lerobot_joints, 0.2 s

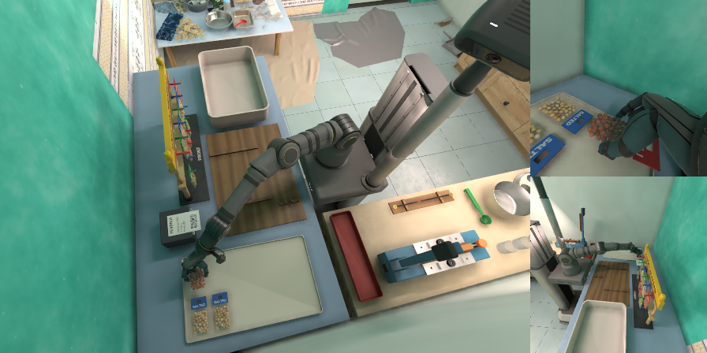R joints -11 73 39 45 -48 22 54, 668 360 55, 3 54 -84, 100 2 5, 31, tips 13 9 105, 13 68 106, 5 36 59. Torso joints 462. Base. Camera 489 485 1001, -13 -42 -90, -97 23 3
{"j1.pos": -11.0, "j2.pos": 73.1, "j3.pos": 39.4, "j4.pos": 44.9, "j5.pos": -47.8, "j6.pos": 21.9, "j7.pos": 54.3, "grip.pos": 38, "thumb_x.pos": 12.8, "thumb_y.pos": 8.5, "thumb_z.pos": 104.5, "index_x.pos": 13.0, "index_y.pos": 67.8, "index_z.pos": 105.6, "middle_x.pos": 5.3, "middle_y.pos": 36.5, "middle_z.pos": 58.9, "t1.pos": 462.5, "forward.pos": 0.0, "left.pos": 0.0, "turn_left.pos": 0.0}

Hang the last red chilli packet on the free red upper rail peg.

{"j1.pos": -2.6, "j2.pos": 61.3, "j3.pos": 46.6, "j4.pos": 58.8, "j5.pos": -50.6, "j6.pos": 26.7, "j7.pos": 42.5, "grip.pos": 20, "thumb_x.pos": 12.8, "thumb_y.pos": 12.7, "thumb_z.pos": 104.5, "index_x.pos": 13.3, "index_y.pos": 64.7, "index_z.pos": 105.5, "middle_x.pos": 5.3, "middle_y.pos": 36.5, "middle_z.pos": 59.5, "t1.pos": 462.2, "forward.pos": -0.1, "left.pos": 0.0, "turn_left.pos": 0.0}
